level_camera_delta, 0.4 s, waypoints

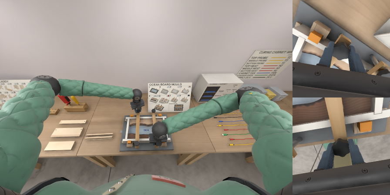R 74 724 244, 0 100 0, 100 0 9, 32. L -74 724 523, 0 100 0, 92 0 39, 32. Base. Head 0 46. Camera 836, 0 72 69, 100 0 0

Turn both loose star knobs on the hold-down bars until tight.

R501500500500603500468 L499500498500609500469 B500500500 E500499
